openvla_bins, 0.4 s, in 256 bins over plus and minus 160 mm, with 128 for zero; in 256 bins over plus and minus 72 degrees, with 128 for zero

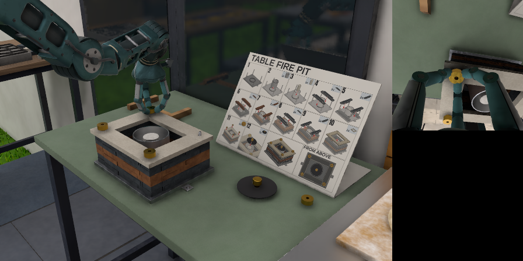R -136 -67 1229, 1 91 42, 39 38 -84, 21, tips 0 -22 151, 15 9 150, -15 9 150. Base. Camera 603, -2 -90 -44

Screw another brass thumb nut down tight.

128 128 128 129 182 154 12 128 128 128 128 128 129 128 128 129 128 128 128
